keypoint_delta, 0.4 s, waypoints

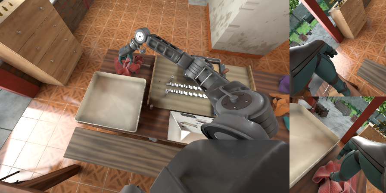R -131 589 492, -9 99 -5, -99 -10 -8, 27, tips 15 18 125, 15 75 126, 6 44 74, -10 40 66. L -507 336 -254, 0 100 0, 77 0 -64, 96, tips 15 12 123, 21 -106 124, 4 -106 125, -13 -107 122. Base. Head -50 68. Camera 1562, 0 93 37, 100 0 0

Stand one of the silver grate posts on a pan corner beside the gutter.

R529510514473498484497498506t500508499i500489499m500500499r500500500
